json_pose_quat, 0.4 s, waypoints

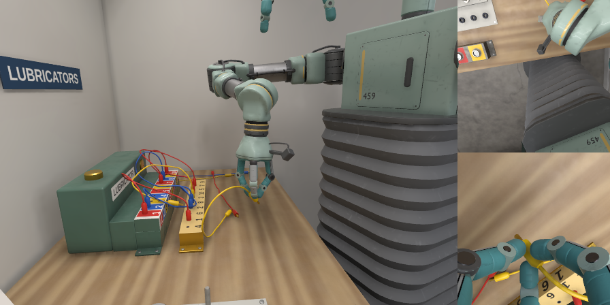R 411 -113 126, 8 1 -100, 100 -5 8, 11, tips 0 -17 147, 11 -1 143, -13 2 145. L 383 -21 519, 0 0 -100, 0 -100 0, 142, tips 0 82 147, 71 -41 147, -71 -41 147. Base. Camera 713 440 384, -39 -89 -23, -91 40 -3
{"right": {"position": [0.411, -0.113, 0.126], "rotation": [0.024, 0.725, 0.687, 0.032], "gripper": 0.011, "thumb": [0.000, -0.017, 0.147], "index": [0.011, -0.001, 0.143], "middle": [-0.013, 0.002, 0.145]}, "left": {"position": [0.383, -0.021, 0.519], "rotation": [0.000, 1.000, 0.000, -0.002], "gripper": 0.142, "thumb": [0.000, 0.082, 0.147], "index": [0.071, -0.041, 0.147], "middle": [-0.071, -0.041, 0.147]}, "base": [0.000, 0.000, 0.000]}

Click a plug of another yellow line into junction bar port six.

{"right": {"position": [0.486, -0.207, 0.117], "rotation": [0.172, 0.692, 0.677, 0.182], "gripper": 0.000, "thumb": [0.000, -0.016, 0.147], "index": [-0.006, -0.002, 0.134], "middle": [0.006, -0.003, 0.135]}, "left": {"position": [0.382, -0.022, 0.519]}}
